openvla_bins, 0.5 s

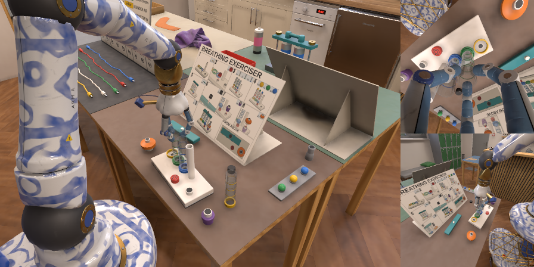R -77 1 847, 3 79 61, 46 -55 70, 24, tips 0 -20 146, 17 9 146, -18 10 145. Base. Camera 658, -3 -79 -61

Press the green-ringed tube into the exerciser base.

128 125 126 128 128 128 47 128 119 131 139 133 132 118 133 132 128 128 128
